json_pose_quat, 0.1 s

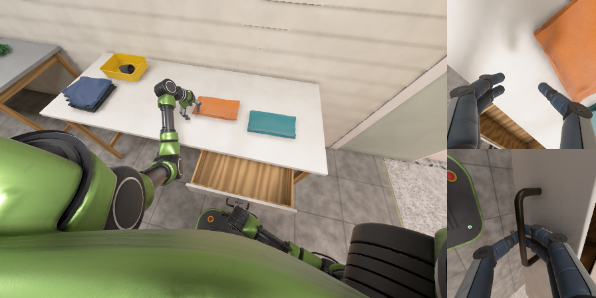R 227 -35 702, 59 0 -80, 80 0 59, 0, tips 0 -5 143, 12 4 145, -12 3 145. L 643 327 916, 8 -7 -99, 76 -64 10, 55, tips 0 37 146, 12 -35 146, -12 -35 146. Base. Camera 98 16 1583, 47 11 -88, 22 -97 0
{"right": {"position": [0.227, -0.035, 0.702], "rotation": [0.223, 0.671, 0.672, 0.219], "gripper": 0.000, "thumb": [0.000, -0.005, 0.143], "index": [0.012, 0.004, 0.145], "middle": [-0.012, 0.003, 0.145]}, "left": {"position": [0.643, 0.327, 0.916], "rotation": [0.047, 0.905, 0.421, 0.021], "gripper": 0.055, "thumb": [0.000, 0.037, 0.146], "index": [0.012, -0.035, 0.146], "middle": [-0.012, -0.035, 0.146]}, "base": [0.000, 0.000, 0.000]}

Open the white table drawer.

{"right": {"position": [0.218, -0.036, 0.707], "rotation": [0.222, 0.671, 0.672, 0.219], "thumb": [0.000, 0.016, 0.131], "index": [0.012, -0.011, 0.136], "middle": [-0.012, -0.010, 0.138]}, "left": {"position": [0.643, 0.326, 0.916], "middle": [-0.012, -0.036, 0.146]}}
